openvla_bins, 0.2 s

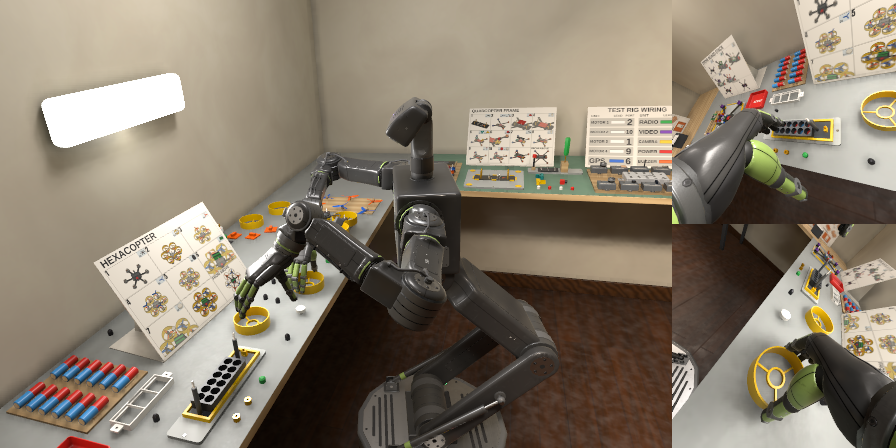R -87 174 1507, 8 92 39, -35 39 -85, 96, tips 15 -10 124, 21 103 125, 4 99 125, -12 97 121, -28 98 106. L -154 177 1095, 8 91 40, 96 -18 22, 96, tips 15 12 123, 21 -106 124, 4 -106 125, -13 -107 122, -28 -104 102. Base. Camera 1590, -8 -92 -39

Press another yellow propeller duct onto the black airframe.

128 127 128 128 128 128 216 128 130 129 128 128 128 129 128 129 128 128 128 128 128 128 128 128 128 128 128 128 255 128 128 128 128 128 128 128 128 128 128 128 128 128 128 128 128 128 128
